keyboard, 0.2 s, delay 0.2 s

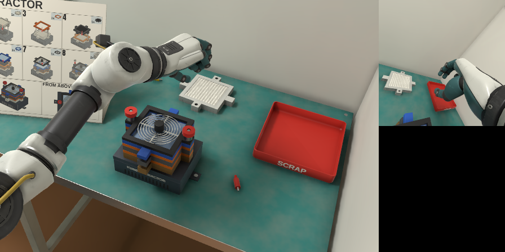R 38 505 719, 42 81 40, 61 -58 54, 36, tips 15 21 124, 24 72 125, 6 72 125, -10 40 66, -22 39 59. Base. Camera 733, 4 69 73, 100 -6 0

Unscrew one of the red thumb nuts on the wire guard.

> d6 f5 s10 i1 e10 j6
